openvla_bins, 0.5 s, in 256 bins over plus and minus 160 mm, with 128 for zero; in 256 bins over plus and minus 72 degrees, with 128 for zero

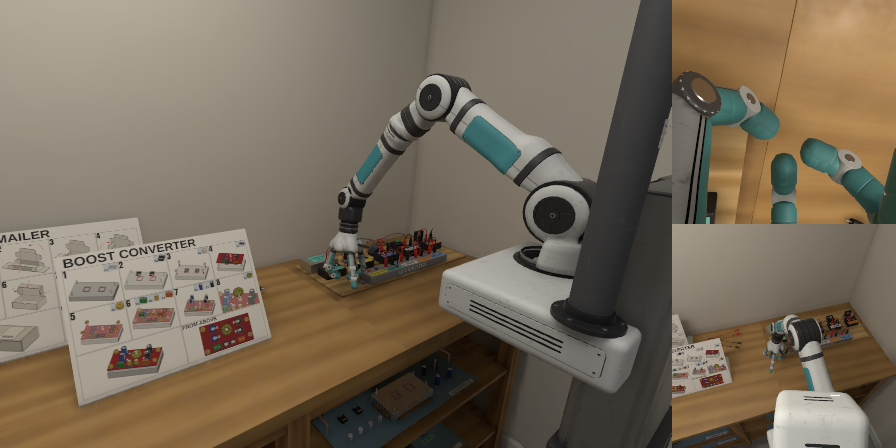R 21 172 1154, -11 99 12, -99 -12 5, 22, tips 0 -19 133, 113 -37 129, 11 16 133, -11 15 133, -113 -37 129. Base. Camera 570, 4 -96 -28

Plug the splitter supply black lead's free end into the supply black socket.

155 128 197 143 131 121 36 128 128 128 128 128 128 128 128 128 128 128 128 128 128 128 128 128 128
